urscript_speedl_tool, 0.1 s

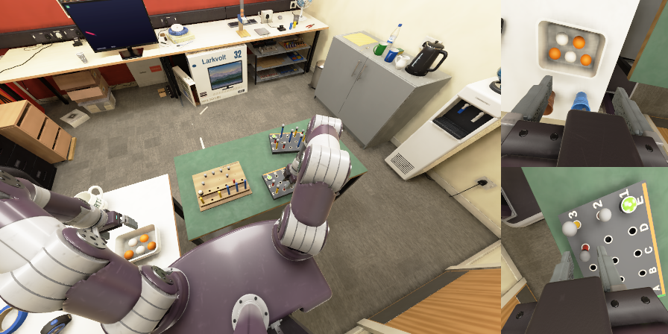R 195 834 446, -21 98 -5, -20 1 98, 38. L -514 708 168, 0 100 0, 92 0 38, 94. Base. Camera 1699, 0 83 55, 100 0 0

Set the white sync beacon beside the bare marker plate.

speedl(in_tool([0.158, 0.073, -0.112, 0.00, 0.00, 0.00]), a=5) # right
rq_move(152) # right
speedl(in_tool([0.000, 0.000, 0.000, 0.00, 0.00, 0.00]), a=5) # left
rq_move(0) # left
set_base([0.000, 0.000, 0.00])
